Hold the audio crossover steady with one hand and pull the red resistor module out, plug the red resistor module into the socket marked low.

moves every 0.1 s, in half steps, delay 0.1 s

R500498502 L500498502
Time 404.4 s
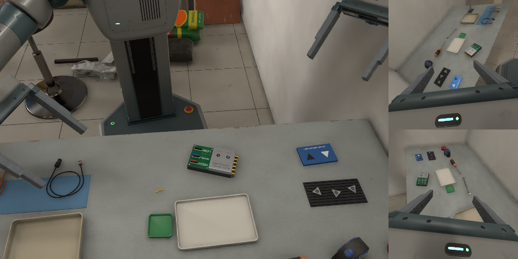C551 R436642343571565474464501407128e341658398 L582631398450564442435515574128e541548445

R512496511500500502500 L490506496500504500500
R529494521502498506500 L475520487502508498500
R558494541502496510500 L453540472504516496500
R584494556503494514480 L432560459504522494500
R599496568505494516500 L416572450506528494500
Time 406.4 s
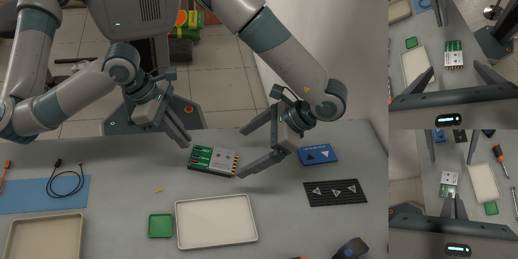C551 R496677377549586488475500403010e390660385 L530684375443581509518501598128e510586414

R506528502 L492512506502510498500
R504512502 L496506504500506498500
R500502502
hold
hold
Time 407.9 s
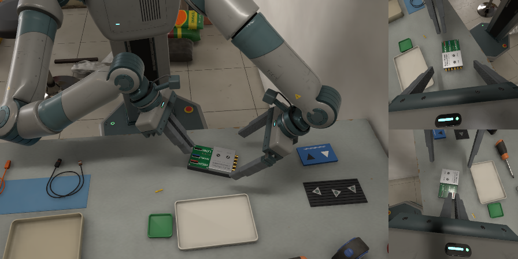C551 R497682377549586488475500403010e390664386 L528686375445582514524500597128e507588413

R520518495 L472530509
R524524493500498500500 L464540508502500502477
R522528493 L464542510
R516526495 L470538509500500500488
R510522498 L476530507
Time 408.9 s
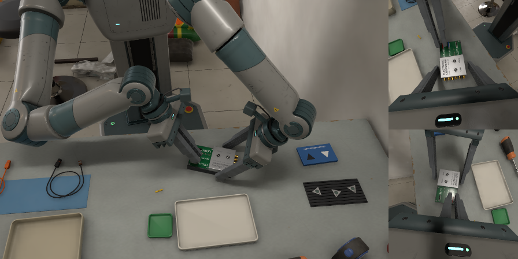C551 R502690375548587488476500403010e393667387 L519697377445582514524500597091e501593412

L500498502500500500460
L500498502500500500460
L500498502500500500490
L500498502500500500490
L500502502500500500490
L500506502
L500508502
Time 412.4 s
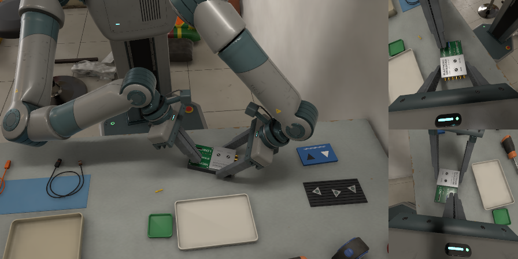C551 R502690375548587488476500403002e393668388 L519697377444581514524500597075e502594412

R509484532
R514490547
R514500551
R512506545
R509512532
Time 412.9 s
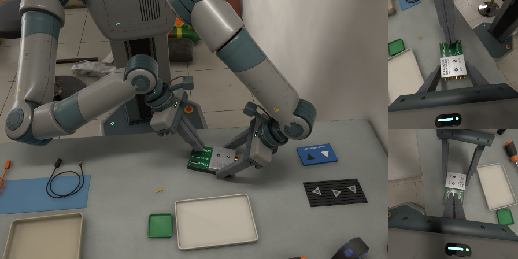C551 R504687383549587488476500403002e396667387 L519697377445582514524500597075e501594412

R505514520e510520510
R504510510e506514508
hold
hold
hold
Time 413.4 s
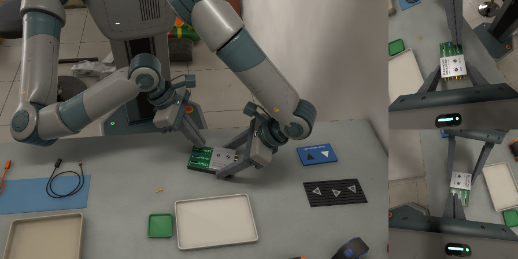C551 R505690386548587488476500403002e397669389 L519697377445582514524500597075e501594412

R500502502
R500504500
R500506500
R500504500
R500504502
R500504502
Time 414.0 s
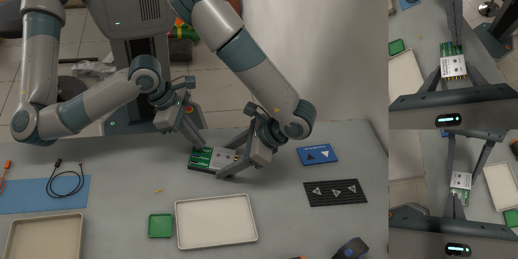C551 R505690386549587488476500403002e397670389 L519697377445582514524500597075e502594412

hold
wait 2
R500504500
R500506500
R500510500
R502514500
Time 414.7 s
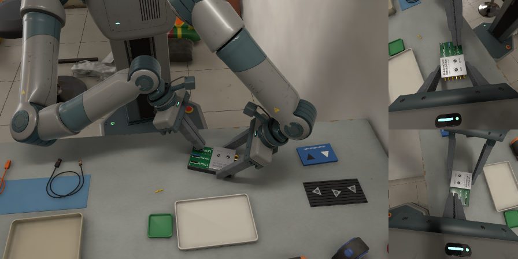C551 R505691386549586488476500403002e397670389 L519697377445582514524500597075e502594412

R500518500
R500520500
R500520500
hold
hold
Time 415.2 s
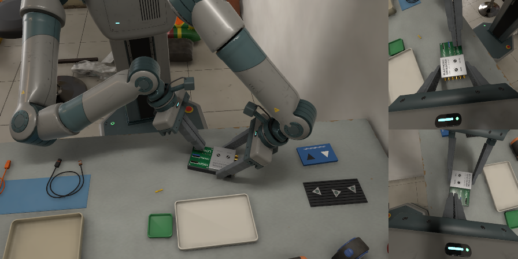C551 R505692386549586488476500403002e396671389 L519697377445582514524500597075e502594412

hold
R500508500
R500504500
R500500500
R500498500
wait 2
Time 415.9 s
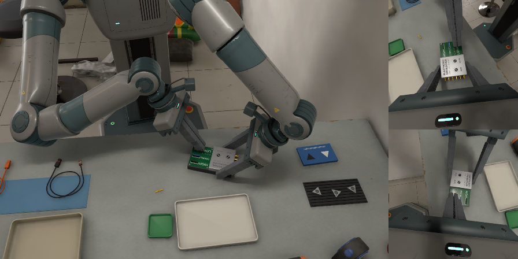C551 R505692386549586488476500403002e396671389 L519697377444582514524500597075e502594412

hold
R500498502500500500510 L500504502
R500498502500500500508 L500498502500500500520
hold
hold
R500498502
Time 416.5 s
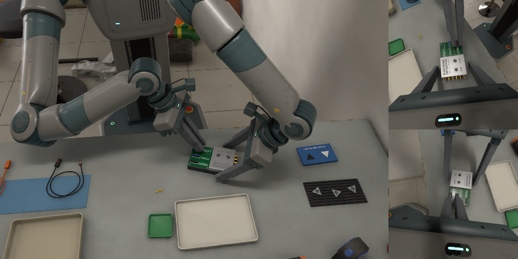C551 R505692386549587489476500403009e396671389 L519697377444582514524500597095e502594412

hold
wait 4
R500500504
hold
hold
hold
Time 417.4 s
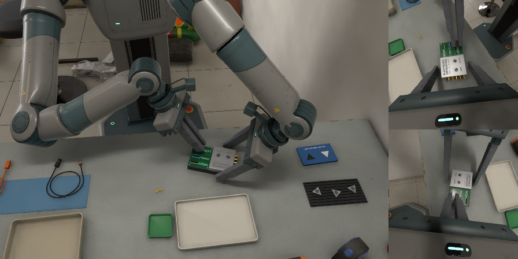C551 R505692386549587488476500403009e396671389 L519697377444582514524500597095e501593412

R494480504 L506480500
R486456505 L514456499
R474424507 L530426495
R462402510498500500540 L542406492500502500517
R451392514500500502540 L555396488
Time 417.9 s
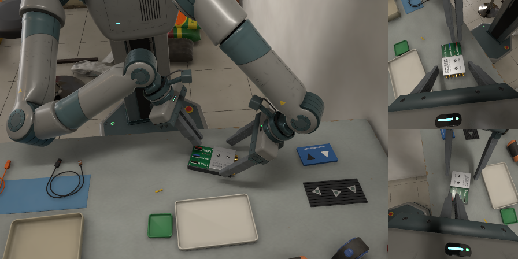C551 R502684387549586488476500403009e396668388 L522689376445582514524500597097e502590413

R447392516500500502540 L559398487500500500517
R453410514500500502540e475432477 L555414488
R461432512500500500540e467434481 L544434492
R476458509500500500540e473452487 L526462495
R488480505502500500534e482472493 L512482499
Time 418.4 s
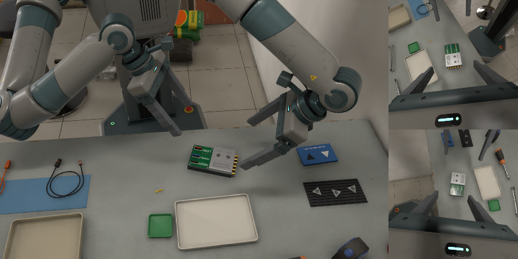C551 R493665389549587487476499403108e391653383 L534671374445582514524500597128e510582416

Re498494500
L500498502
hold
hold
hold
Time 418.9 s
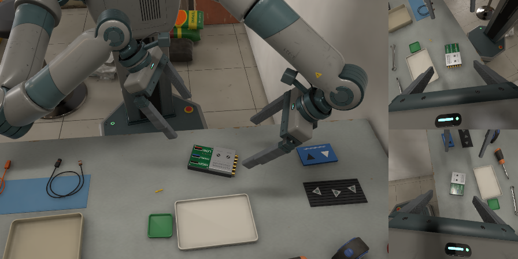C551 R492664389548587488476500403128e389650382 L534670373445582514524500597128e512581416

hold
hold
hold
hold
hold
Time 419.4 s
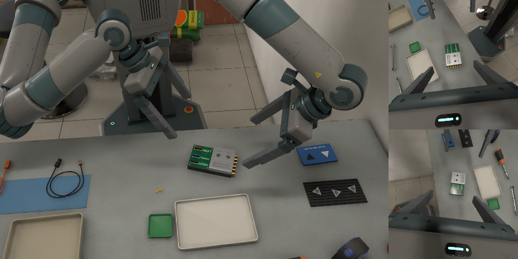C551 R492664389548587488476500403128e389650382 L534670373445582514524500597128e512581416

hold
hold
hold
hold
hold
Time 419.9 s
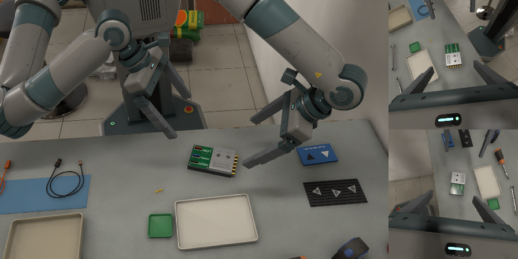C551 R492664389548587488476500403128e389650382 L534670373445582514524500597128e512581416

done
